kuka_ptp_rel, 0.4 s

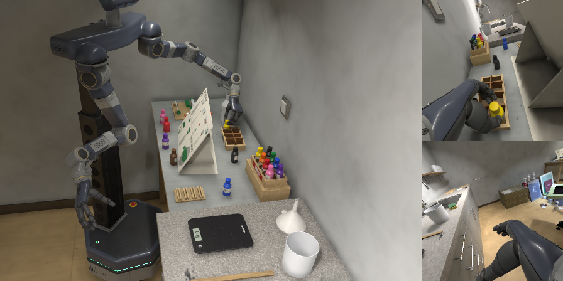R joints -14 18 98 101 29 -60 6, 358 -559 141, 76 7 -64, 9 -100 0, 96, tips 15 -12 123, 21 106 124, 4 106 125, -13 107 122, -28 104 102. L joints 71 71 -107 55 131 -65 -66, 459 379 88, -23 -30 -93, -77 64 -2, 33, tips 14 -23 125, 23 -71 125, 6 -70 125, -10 -41 62, -21 -39 57. Torso joints 726. Base. Camera 1037 -1272 1067, -32 78 -54, 91 41 6

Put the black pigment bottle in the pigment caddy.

L: PTP_REL {A1 0.71, A2 1.18, A3 0.40, A4 1.76, A5 -0.18, A6 -0.27, A7 1.40}
L: GRIP(32.3)
L: SET_ring({ring_x 0.1, ring_y 1.1, ring_z 3.0})
L: SET_little({little_x 0.1, little_y -0.1, little_z 3.6})
